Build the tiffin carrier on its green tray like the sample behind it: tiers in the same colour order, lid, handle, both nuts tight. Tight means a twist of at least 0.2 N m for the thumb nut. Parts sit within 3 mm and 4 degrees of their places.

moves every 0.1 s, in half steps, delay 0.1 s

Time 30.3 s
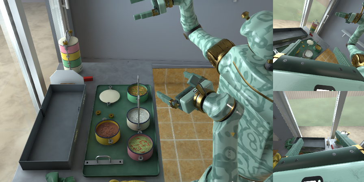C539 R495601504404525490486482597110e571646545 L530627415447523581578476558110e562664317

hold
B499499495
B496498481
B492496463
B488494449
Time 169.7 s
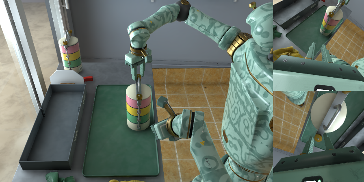C539 R502669477500600500439500421034e552612530 L518662399465571562587500549022e566649304

R500500500499396498500
R500500500500404500500
R502498499500442500500
R502498501500482500500
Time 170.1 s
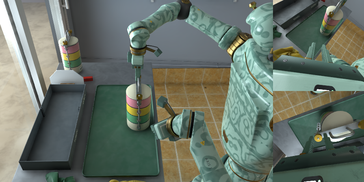C539 R502669477500600500509500400034e552610530 L518662399465571562587500549022e566649304

hold
R500500500500500500500
hold
R502498499500500500466
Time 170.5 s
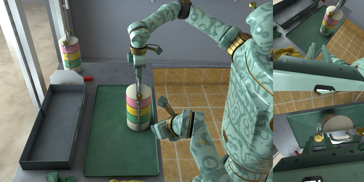C539 R502669477500600499511499401034e552610530 L518662399465571562587500549022e566649304

R502498499
hold
hold
R502498499500508500500
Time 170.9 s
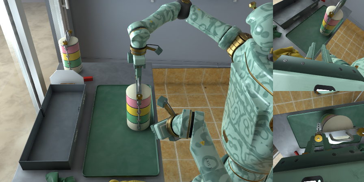C539 R502669477500600500511499401024e552610530 L518662399465571562587500549022e566649304

R502498499500544500500
R502498499500584500500
R502498499500602500500
R502498499500604500500
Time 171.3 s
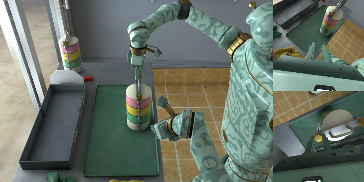C539 R502669477500600499468500405024e552611530 L518662399465571562587500549022e566649304

R502498499500604500500
R502500499500604500500
R502498499500604500500
R500498500500604500500
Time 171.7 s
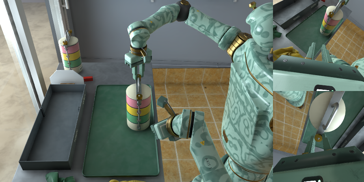C539 R502669478500600499410500457024e551614531 L518662399465571562587500549022e566649304

R502498499500604500500
R502500499500604500500
R499498498500604500500
R499498498500604500500
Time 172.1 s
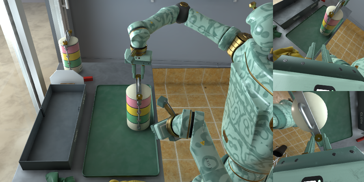C539 R502669478500600499406501535024e551616531 L518662399465571562587500549022e566649304

R500500500500604500500
R502500499500606500500e497522503
R502498499500606500500
R502500499500604500500
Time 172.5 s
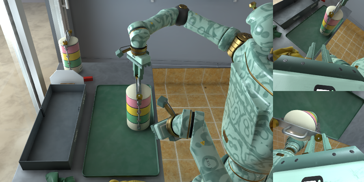C539 R502669478500600499461501592024e550620532 L518662399465571562587500549022e566649304

R502498499500602500500
R502498499500604500500
R500498500500604500500
R502498499500604500500
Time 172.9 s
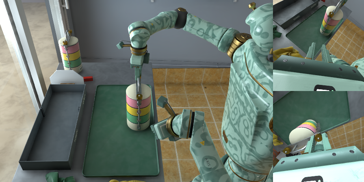C539 R502669478500600499539501592024e550623532 L518662399465571562587500549022e566649304

R502498499500604500500
R502498499500604500500
R502498499500604500500
R502498499500604500500
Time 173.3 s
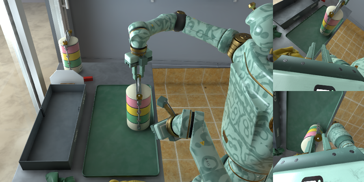C539 R502669478500600499593500536024e549627531 L518662399465571562587500549022e566649304

R502498499500604500500
R502498499500604500500
R502498499500604500500
R502498499500604500500
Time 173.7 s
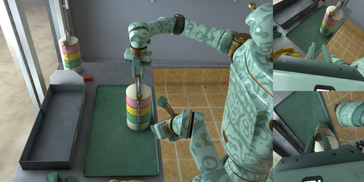C539 R502669478500600500591500458024e548631531 L518662399465571562587500549022e566649304

R502498499500604500500
R502498499500598500510
R502498499500560500500
hold
